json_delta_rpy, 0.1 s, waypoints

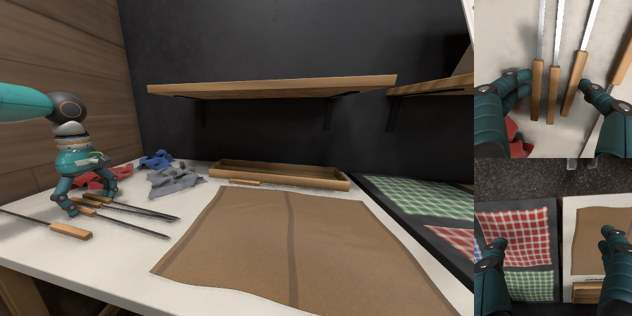R 354 -301 204, 0 0 -100, 1 100 0, 126, tips 0 -75 146, 12 74 147, -12 74 147. L 472 480 16, 1 1 -100, -100 1 -1, 65, tips 0 45 145, 12 -37 146, -12 -39 147. Base. Head 13 17. Camera 199 21 248, 93 22 -29, 23 -97 0

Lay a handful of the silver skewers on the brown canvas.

{"right": {"position": {"x": -0.1, "y": 0.1, "z": -0.4}, "rotation": {"roll": 0.3, "pitch": 0.2, "yaw": 0.4}}, "left": {"position": {"x": -0.1, "y": 0.2, "z": -0.2}, "rotation": {"roll": -0.2, "pitch": 0.0, "yaw": -0.2}, "grip": 0.39, "thumb": {"thumb_x": 0.0, "thumb_y": -9.1, "thumb_z": 0.0}, "index": {"index_x": 0.0, "index_y": 8.7, "index_z": 0.1}, "middle": {"middle_x": 0.0, "middle_y": 8.9, "middle_z": 0.0}}, "base": {"forward": 0.4, "left": -0.1, "turn_left": 0.0}}
